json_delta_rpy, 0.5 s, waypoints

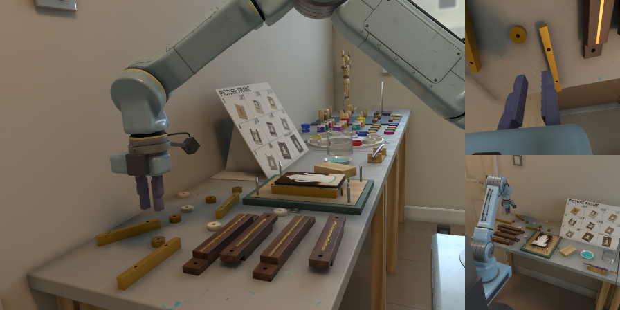R 614 180 96, 0 1 -100, -100 6 0, 20. Base. Camera 203 691 304, 44 -87 -20, -90 -43 -7

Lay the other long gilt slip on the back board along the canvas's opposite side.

{"arm": {"position": {"x": 6.1, "y": 11.5, "z": 0.1}, "rotation": {"roll": 0.3, "pitch": -0.4, "yaw": 3.0}}, "base": {"forward": 0.1, "left": -0.2, "turn_left": 0.0}}
